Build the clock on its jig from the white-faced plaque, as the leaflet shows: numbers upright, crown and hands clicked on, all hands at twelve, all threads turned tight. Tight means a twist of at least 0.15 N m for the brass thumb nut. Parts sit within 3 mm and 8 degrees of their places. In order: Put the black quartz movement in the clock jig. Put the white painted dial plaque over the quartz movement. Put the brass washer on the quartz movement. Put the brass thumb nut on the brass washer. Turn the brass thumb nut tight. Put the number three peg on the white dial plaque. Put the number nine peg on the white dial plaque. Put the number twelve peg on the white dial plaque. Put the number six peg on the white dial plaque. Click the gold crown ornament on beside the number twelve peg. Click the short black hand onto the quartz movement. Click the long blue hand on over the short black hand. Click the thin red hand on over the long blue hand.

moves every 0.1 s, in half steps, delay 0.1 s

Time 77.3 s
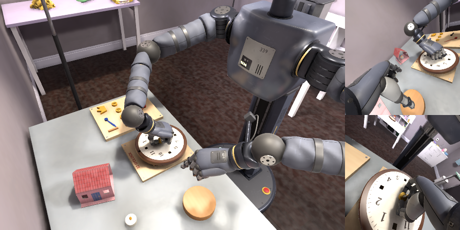C542 R485669399499600500594501535009t517529606i518563608m507543568r491540561l479539555e472604460 L517638348486596523599516496064t515507624i515401626m506456574r490460566l478461559e623582313

R498502502498614498500
R498502502498614498500m500500497r499501497l500501498e486500607
R498502502500612500500
R498502502500606500500
R498500502498592500500m500501498r500501499l500501499
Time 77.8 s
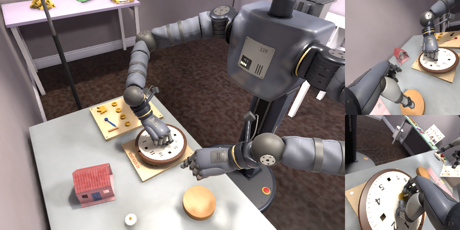C542 R484669399499600501582501443009t517530606i519563608m507543565r490541557l479540552e467605486 L517638348486596523599516496064t515507624i515401626m506456574r490460566l478461559e623582313

R498502502498578500500
R498502502498572500500
R500502502500570500500m500501500r500502499l500501500e506506531
R500502502500570500500
R500502502500570500500
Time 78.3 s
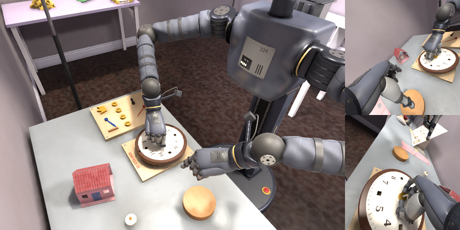C542 R484669400500600501514501401010t518530606i519563608m507545563r490543556l478542551e468603499 L517638348486596523599516496064t515507624i515401626m506456574r490460566l478461559e623582313

R500502502500574500500
R500502502500584500500
R500502502500594500500
R500502502500604502500
R500502502500612502500e522558419
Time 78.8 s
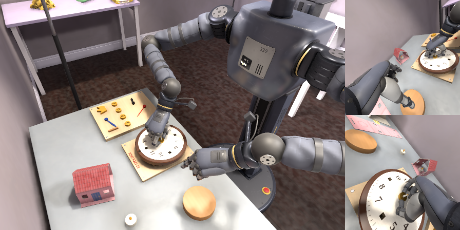C542 R484669400500600500440500420010t518530606i519563608m507545563r490543556l478542551e471614498 L517638348486596523599516496064t515507624i515401626m506456574r490460566l478461559e623582313

R500502502500602502500
R500502500502582500500t500504498i500493497
R500502500502548500500t500502499i500497499
R500500500502518500500t500499500i500501500
Rt500498500i501502500
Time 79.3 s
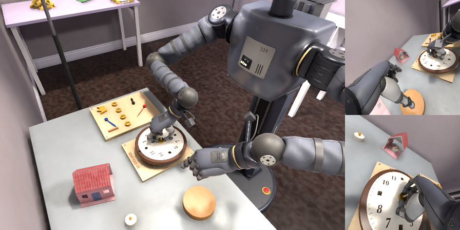C542 R485669400500600499402500478010t518529606i518564609m507545563r490543556l478542551e478627481 L517638348486596523599516496064t515507624i515401626m506456574r490460566l478461559e623582313

Rt500496501i500503500
Rt500495501i500504500
Rt499493500i499506499m500499505r500499502l500500502
Rt499497499m500498507r500498506l501498505
Ri499503499m500498508r500498504l501497505
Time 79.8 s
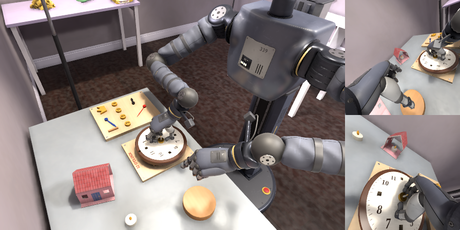C542 R484669400500600500402500480019t518523607i518569608m507545564r490543556l478542551e478627480 L517638348486596523599516496064t515507624i515401626m506456574r490460566l478461559e623582313

Rm500500506r500498506l501498505
Ri499500500r500499505l500500503
Rm500501502l500500502
R500500500500496500500l500500502
R500498500500472500500r500500501e484480525
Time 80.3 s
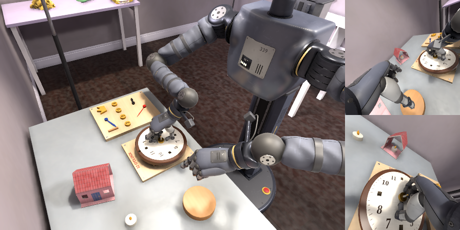C542 R485669400500600500402500479021t517522606i517572608m507544573r490540565l478539558e478627480 L517638348486596523599516496064t515507624i515401626m506456574r490460566l478461559e623582313

R498496502500440500500
R498496502500412500500
R498496500500394500500e475442584
R500498500500390500500
R500498498500392498500e480434553
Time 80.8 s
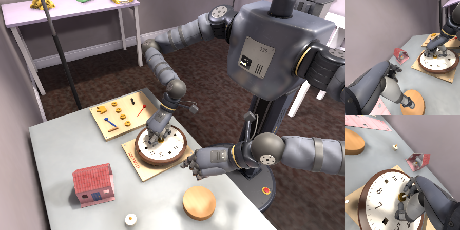C542 R484669400499600501440500420021t517522606i517572608m507544574r490540566l478539560e472617494 L517638348486596523599516496064t515507624i515401626m506456574r490460566l478461559e623582313

R500500498498404498500e480432527
R498498498498422498500
R498498500498430498500
R498498500498432498500
R498498498500432500500
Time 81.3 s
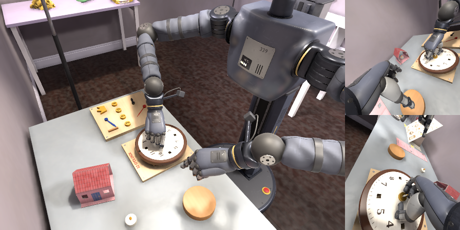C542 R484669400500600501510501401021t517522606i517572608m507544574r490540566l478539560e468602500 L517638348486596523599516496064t515507624i515401626m506456574r490460566l478461559e623582313

R500500496500432500500
R502500496500430500500e504532468
R504500500500416500500e508546452
R504500500500398500500
R502500498500388500500
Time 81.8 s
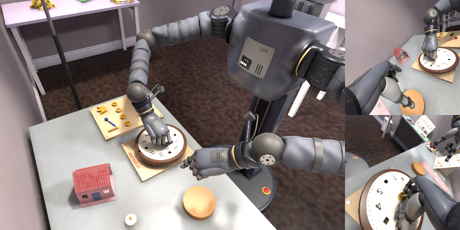C542 R484669400499600500578501437021t517522606i517572608m507544574r490540566l478539560e468605491 L517638348486596523599515496064t515507624i515401626m506456574r490460566l478461559e623582313

R502500498500386500500
R504500498502384500500e515486389
R502502500502384502500t500503500i500498500e518474395
R500502502502398502500t501505500i501495500
R500504502502416502500e519484435
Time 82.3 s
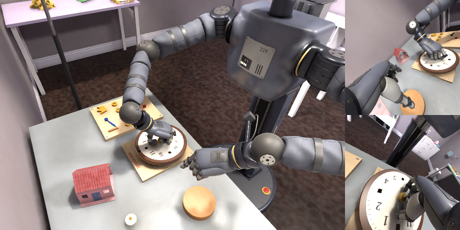C542 R485669399500600499592500538019t517523606i517571608m507544574r490540566l478539560e471605464 L517638348486596523599516496064t515507624i515401626m506456574r490460566l478461559e623582313

R500504502502448502500t500503500i500495500
Ri500495500
R498500502500496500500t500502500i501495500
Rt500498500i500499500
Rt500501499i500498499l500500499
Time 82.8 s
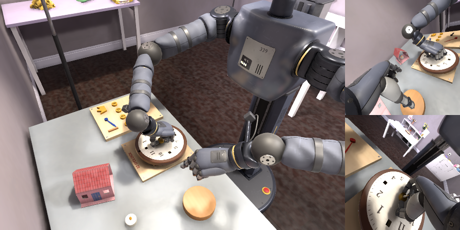C542 R485669400500600500576500565012t517527607i518564608m507544574r490540566l478539560e473603455 L517638348486596523599516496064t515507624i515401626m506456574r490460566l478461559e623582313

R500502500500504502500t501504498i501495497m500500497r500500497l500500497
R500502500500526500500t501507497i502492496l501500497
R498500500500556500500i501493497m500500497r500500497
R498500500500586500500t500507498i501492497m500500497r500500497l501501498e481510565
R498500500500606500500m500500497l501501498
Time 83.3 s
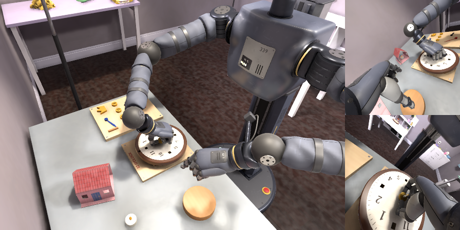C542 R485670399499600500591501541010t518529606i518563607m507544570r490540563l479539556e472604459 L517638348486596523599516496064t515507624i515401626m506456574r490460566l478461559e623582313

R496500500498614500500m500500497r500500497l500500498e478506603
R496500500498616500500m500500497r500500497l500500498
R498500502498614500500
R498500502498608500500m500500497r500501497l500501498e495488594
R498500502498596500500
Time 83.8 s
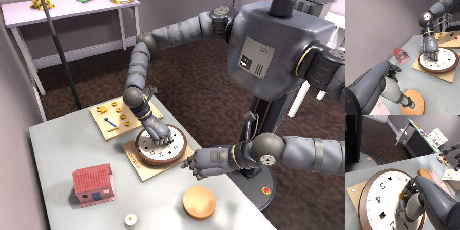C542 R484669399499600501580501440009t517530606i518564608m507544566r491540559l479540553e468606485 L517638348486596523599516496064t515507624i515401626m506456574r490460566l478461559e623582313

R498500502498582500500
R498500502498574500500m500501498r499501499l500501499e505498544
R498502502498570500500
R500502502500570500500
R500502502500570500500r500502499
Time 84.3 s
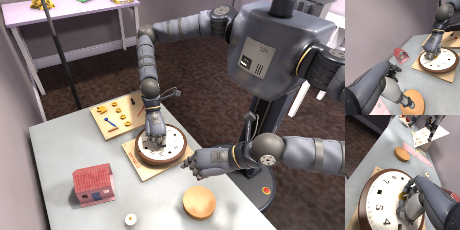C542 R484670400499600500518501402010t517530606i518564608m507545562r490542556l478542551e468603499 L517638348486596523599516496064t515507624i515401626m506456574r490460566l478461559e623582313

R500502502500572500500
R500500502500582500500
R500500502498592500500
R500502502498602502500
R500502502500610502500e520558425
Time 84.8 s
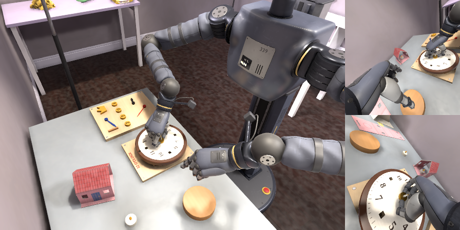C542 R484670400500600500452500412010t517530606i518564608m507545562r490543556l478542551e471614499 L517638348486596523599515496064t515507624i515401626m506456574r490460566l478461559e623582313

R500500502500604500500
R500500500500590500500
R500500500502560500500t500503499i500496499
R500500502502524500500t500500499i500501500
Rt500498500i500502500
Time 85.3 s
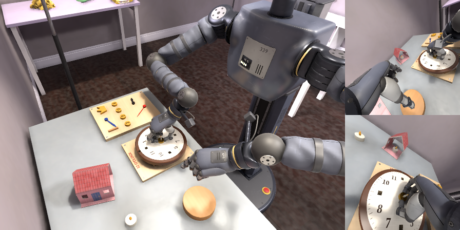C542 R485669400500600500402500479010t517529607i518564608m507545562r490543556l478542551e478627481 L517638348486596523599516496064t515507624i515401626m506456574r490460566l478461559e623582313

Rt500497500i500503499
Rt499496501i499503500
R500500500500500500500t499494500i499506500m500499503r500498502l500499502
Rt499496500m500498507r500499504l501498503
Rm500499508r500498507l501498506
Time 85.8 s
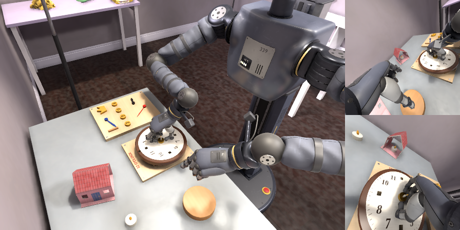C542 R484669401500600500402500480019t516523607i517570608m507544564r490542557l478541552e478627480 L517638348486596523599516496064t515507624i515401626m506456574r490460566l478461559e623582313

Rm500499507
Rm499500505r500500504l500500503
Rt501500500r500500502l500500502
Rr500500502l500500502
R500500500500480500500
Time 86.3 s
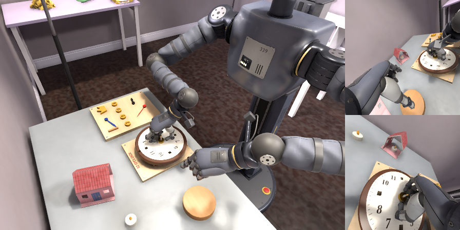C542 R484669401500600500402500480020t516522607i517572608m506543573r490541564l479540558e478627480 L517638348486596523599516496064t515507624i515401626m506456574r490460566l478461559e623582313

R498498498500450500500m500500501r500499501e479468540
R498496500500420500500r500499501
R498496500500398500500
R498496500500390500500
R500496500500390498500e477432558
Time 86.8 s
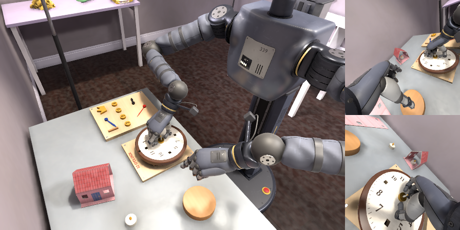C542 R484669400499600501435500424020t517522607i517572608m506543574r490540566l478539559e473619493 L517638348486596523599516496064t515507624i515401626m506456574r490460566l478461559e623582313

R500498498500400498500e476424530
R498498498498418500500
R498498498498428500500
R498498500500432498500
R498498498500432498500
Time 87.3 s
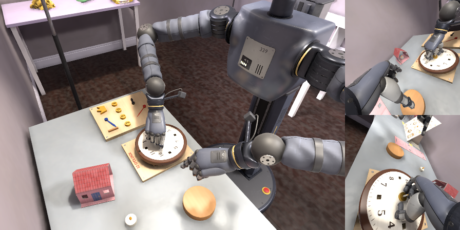C542 R484669400499600501506501400020t517522607i517572608m506543574r490540566l478539559e468603500 L517638348486596523599516496064t515507624i515401626m506456574r490460566l478461559e623582313

R498500498500432500500
R502500496498432500500e502522470
R502500498500420498500e507542458
R502500500500402500500
R504500498500390500500
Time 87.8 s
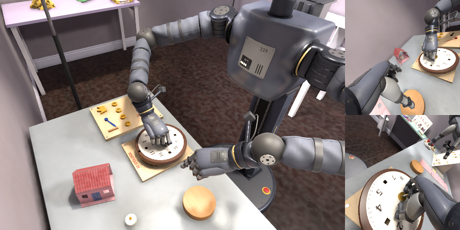C542 R484669400499600500574501433020t517522607i517572608m506543574r490540566l478539559e467605492 L517638348486596523599516496064t515507624i515401626m506456574r490460566l478461559e623582313

R504500498500386500500
R502502498500394500500t500505500i500495500
R502504500502410500500e515490413
R502504502502438502500i500495500
R500502500500472502500i500495500
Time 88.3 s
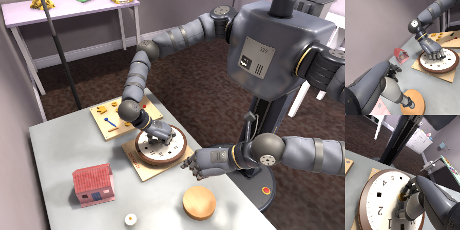C542 R485669399500600500598500520014t517526607i517568608m506543574r490540566l478539559e470607468 L517638348486596523599516496064t515507624i515401626m506456574r490460566l478461559e623582313

Rt500501500i500495500
R498500502t501502500i501495500
Rt500499499i500499499
R498502500502516500500t500503498i501496498m500500499r500500499l500500499
R498502500502546500500t500507497i501492496m500500497r500500497l500500497
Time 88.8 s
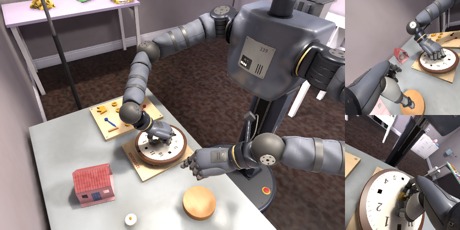C542 R485669399500600500596500527011t517527607i518564608m506543574r490540566l478539559e471606464 L517638348486596523599516496064t515507624i515401626m506456574r490460566l478461559e623582313

R496500502500576502500t501510496i502489495l501500497
R496500502498598502500m500500497r500500497e485502595
R496500502498610500500t502511496i502488495m500500497r500500497l501501498
R496500502498612500500m500500497l500500498
R496500502498604500500m501500497r500500497l500500498e497486586
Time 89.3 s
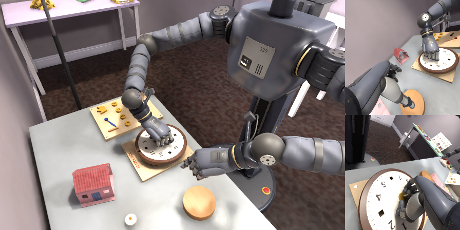C542 R484670399499600501584501446009t517530606i518563607m506543569r490540561l479540555e468607483 L517638348486596523599516496064t515507624i515401626m506456574r490460566l478461559e623582313

R496502502498590500500m501500497l500500498
R498502502498580500500m500500497r500501497l500501498
R498502502500576500500e507506539
R498502502500574500500m500501497l500501498
R498502502498574500500r499501499
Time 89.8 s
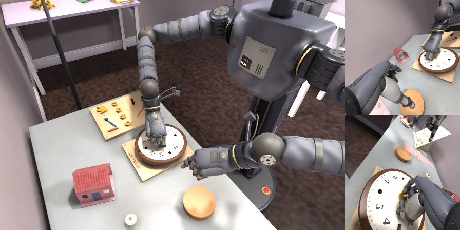C542 R484670400500600501526501403009t516530606i518564608m506543565r490541558l479541553e468605499 L517638348486596523599516496064t515507624i515401626m506456574r490460566l478461559e623582313

R498502502500578502500
R498502502500584502500
R498502502498584500500m500501499r500501499
R496502502500578500500
R496500502500570502500e511536459
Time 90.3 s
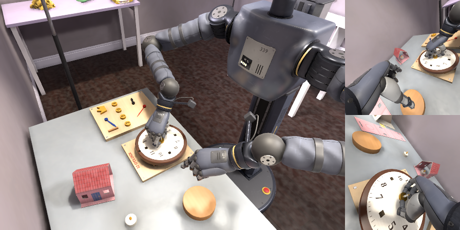C542 R484670400500600500448500414009t515530606i518563607m507545563r490542556l478541551e472616500 L517638348486596523599516496064t515507624i515401626m506456574r490460566l478461559e623582313

R498500502500564502500
R498500502502558500500
R500500500502554500500
R502500498500548500500
R504500496500544500500e511518457
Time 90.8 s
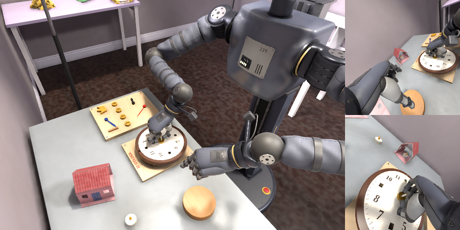C542 R484670401499600500413499451008t515530606i518562607m507545562r490542556l478541551e476625489 L517638349486596523599515496064t515507624i515401626m506456574r490460566l478461559e623582313

R507500492500536500500
R505500490500526500500
R505500490502514498500t507509496i502492496r500501499l500501500
R505500490502506498500
hold
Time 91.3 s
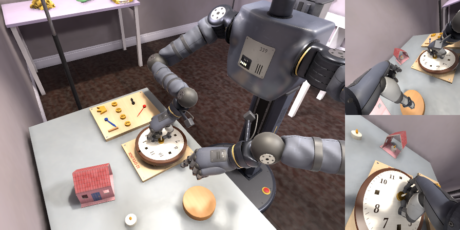C542 R484670402499600500402499479006t513532606i518561607m507545562r490542556l478542551e479629481 L517638349486596523599516496064t515507624i515401626m506456574r490460566l478461559e623582313

hold
R500500498500500500500
hold
hold
Ri500493497
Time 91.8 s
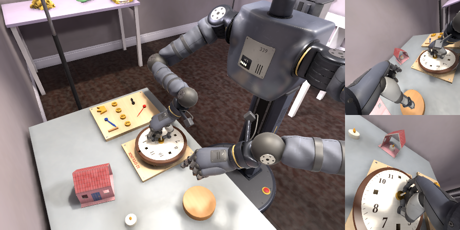C542 R484670403499600500402499481004t516533605i519560606m507545562r490543556l478542551e479629482 L517638349486596523599516496064t515507624i515401626m506456574r490460566l478461559e623582313

Rt505507496
R503500488t503504498i500496498
R503500484500496498500t501500500i501500500
R503498482t500498500i501501500
Rt501497500i501502500
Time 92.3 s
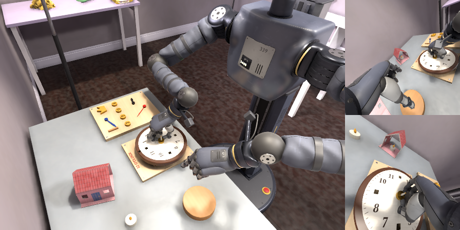C542 R484670402499600500402499481005t515533606i518560607m507545562r490543556l478542551e479629482 L517638349486596523599516496064t515507624i515401626m506456574r490460566l478461559e623582313

R503500486t501496501i500502499 L500502496
Rt502493499i499506499m500499502r500499502l500499501
Rt503491501i498509500m500499507r500498504l501498503
Rt503491501m500499508r500497504l501498506
R500500500t502497500m500499507r500499505l500499503
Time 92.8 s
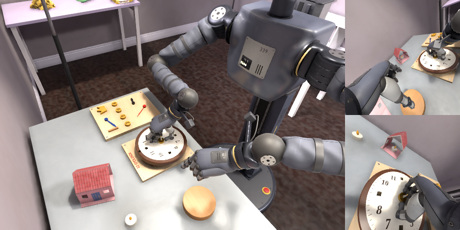C542 R484670400500600500402500480019t516522607i517570607m507544567r490541559l478541553e479629480 L517638348486596523599516496064t515507624i515401626m506456574r490460566l478461559e623582313

Ri500500501m500500505l500500502 L500500502
Rt501502499r500500502l500500502
Rt500501500r500500502
Rm500500501r500500502
Rt499501500i499500500r500500502l500500501
Rr500500502l501500501
Rr500500502
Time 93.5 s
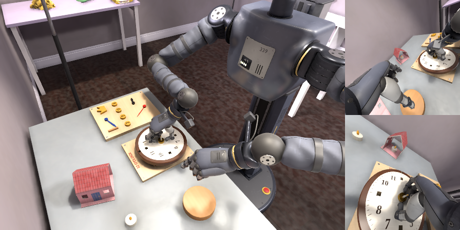C542 R484670400500600500402500480020t517522606i517571608m507544574r490540565l478540558e479629480 L517638348486596523599516496064t515507624i515401626m506456574r490460566l478461559e623582313

R502502500
Rl500499501
Rt500503500i500497500
R502502498500498500500t501505500i501495500
R502502498500496500500
Ri501495500
Rt500497500
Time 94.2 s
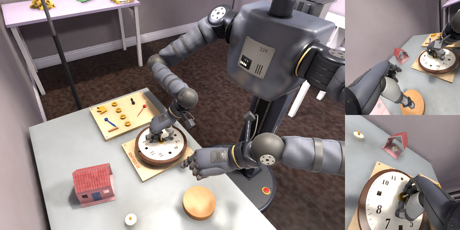C542 R484670400499600500402499479015t517526606i517570608m507544574r490540566l478539559e479629480 L517638348486596523599516496064t515507624i515401626m506456574r490460566l478461559e623582313

Ri500495500
R504502498i501495500
Ri501495500
Ri501494499
R506502498500508500500i501494499
R504502498500518500500i501495500
R502502498500524500500t500502499i500498499
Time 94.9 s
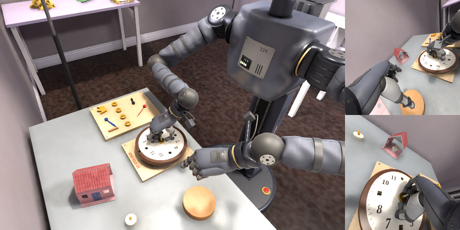C542 R485670400499600500402499481015t517523606i518564608m507544574r490540566l478539559e479630480 L517638348486596523599515496064t515507624i515401626m506456574r490460566l478461559e623582313

R502502500500530500500t500507498i501495497m500500498r500500498l500501498
R502502500502530498500t501511497i502491495m500500497r500500497l501500497e510506471
R502500500502528498500t501510497i502490495m500500497r500500497l501501497e486474469
R502500500500526500500t501510497i501488495m500500497r500500497l501501498e470448468
R500500500500524502500t502510497m500500497r500500497l501500498e472446468
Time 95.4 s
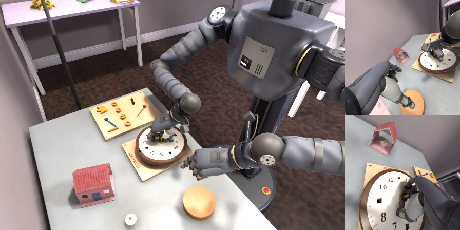C542 R485670400500600500400500506010t516528605i519563607m507544571r490540563l479539557e481630473 L517638348486596523599516496064t515507624i515401626m506456574r490460566l478461559e623582313

R500500502500516500500i502488495m500500497r500500497l500500498
Rm500500497r500500497l500500498
Re498494498
Rm500500497r500501497l500501498
L500500500
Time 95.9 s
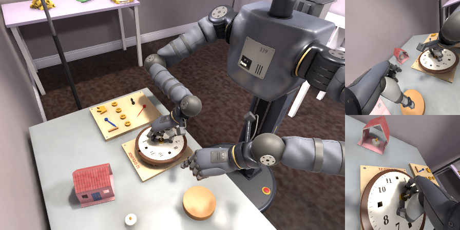C542 R485670400500600500402500518009t516530606i519563607m507544567r490540559l479540554e477622469 L517638348486596523599516496064t515507624i515401626m506456574r490460566l478461559e623582313

Rt502507497i501490496m500500498
Rt501503499i500496499m500500501r500500501
Rt500499500i500501500m500500502l500499501e496490496
Rt500498500i500502500r500499501
Rt500496501i500503500 L500500500
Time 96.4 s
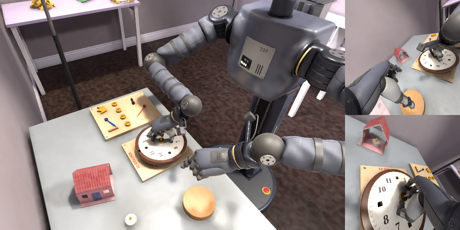C542 R485670400500600500402500518010t516529607i518564608m507544566r491541558l479541552e476621468 L517638348486596523599516496064t515507624i515401626m506456574r490460566l478461559e623582313

Rt500495501i500504500
R500500500t500493500i499507500m500500503r500500503l500500502
Rt500493500i498507500m500500505r500500504
Rt501494499i498506500m500500506r500499503l501498503
Rt501497500i498504501r500500502l501498503
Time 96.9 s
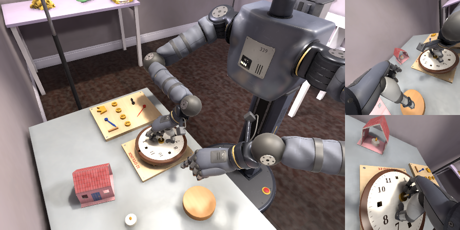C542 R485670400500600500402500518021t516522606i518571607m507544569r491540561l478540555e476621468 L517638348486596523599516496064t515507624i515401626m506456574r490460566l478461559e623582313

Rt501501500i499501501m499500503r499501504l500500504
Rt500503500i500496500m500500501r499501503
Rt500508499i501492498m500500497r500501499l500501499e494488496
Rt501512497i502487496r500500497
Rt500500501i500502501m500500501r500500501l501500501
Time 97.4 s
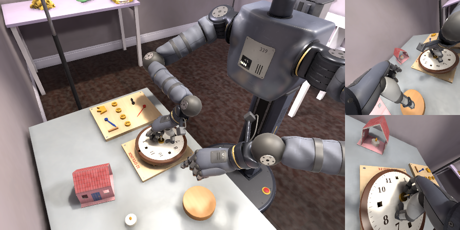C542 R485670400500600500402500518019t517522606i517569607m506544573r490540565l478539559e476620468 L517638348486596523599516496064t515507624i515401626m506456574r490460566l478461559e623582313

Rt500496501r500500502l500500502
Rt500494501i499508502r500500502
R500500500500496500500i499504501m500500501r500500501l500500501
R500498500500474500500t500499500e481466511
R498496500500446500500
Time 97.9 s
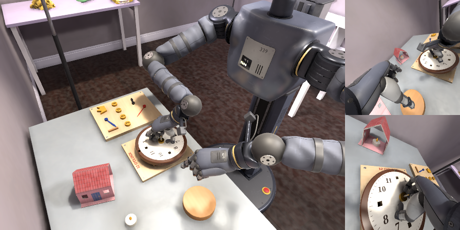C542 R485670400500600500401500514021t517522606i517572607m506544574r490540566l478539559e475619468 L517638348486596523599516496064t515507624i515401626m506456574r490460566l478461559e623582313

R498496502502422500500e468448556
R500496502500406498500i500499500
R500498500500400498500
R498500500500400500500t500503500i501496500
R498502500498410500500t500505500i501495500
